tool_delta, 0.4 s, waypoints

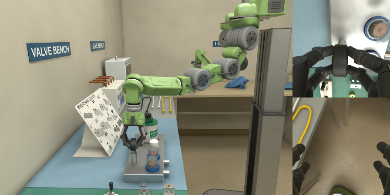R 399 354 1975, -15 88 45, 95 1 30, 119, tips 19 -68 146, 18 67 147, -18 67 147, -18 -67 146. L -68 426 875, -5 100 -1, 100 5 -7, 14, tips 18 14 143, 18 -16 145, -18 -16 145, -18 14 144. Base. Camera 1407, -1 25 97, 100 3 0

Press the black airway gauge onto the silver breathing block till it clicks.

R500496498500500500501t500500500i500500500r500499500 L502505514498501500486t500461471i500556450m500555450r500448453 B500500500
